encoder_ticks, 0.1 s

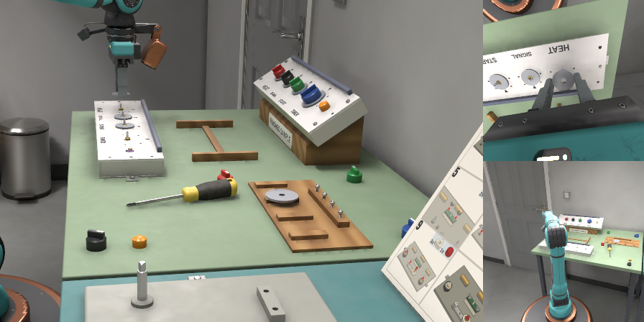R joints -52 -17 118 0 79 29, 318 326 86, 0 0 -100, -39 92 0, 40. Base. Camera 774 -1249 448, -10 95 -31, 99 11 4
1458,1852,3395,2047,2944,2377,40,0,0,2048

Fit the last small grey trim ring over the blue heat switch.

1458,1854,3412,2047,2925,2377,30,0,0,2048
